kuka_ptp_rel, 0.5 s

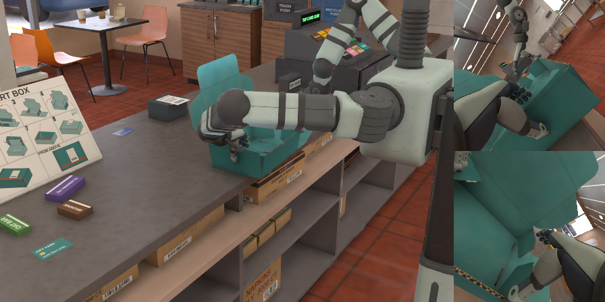R joints 135 11 24 127 34 36 12, 500 -171 1021, 18 -3 -98, 98 -8 19, 81, tips 12 -32 89, 18 110 90, 3 110 91, -11 111 88. L joints 100 39 54 89 1 -34 -103, 519 64 1003, 4 -39 -92, -7 92 -39, 62, tips 13 -2 105, 17 -77 105, 3 -77 106, -10 -77 102. Torso joints 818. Base. Camera -327 1323 1654, 53 -75 -39, -82 -58 -2

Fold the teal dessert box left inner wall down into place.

R: PTP_REL {A1 -0.48, A2 1.30, A3 -0.15, A4 -3.74, A5 -2.36, A6 -6.17, A7 -4.12}
R: SET_thumb({thumb_x -0.2, thumb_y 0.9, thumb_z -0.1})
L: GRIP(61.1)
L: SET_index({index_x 1.0, index_y 0.2, index_z 0.9})
L: SET_middle({middle_x 0.9, middle_y -0.8, middle_z -0.2})
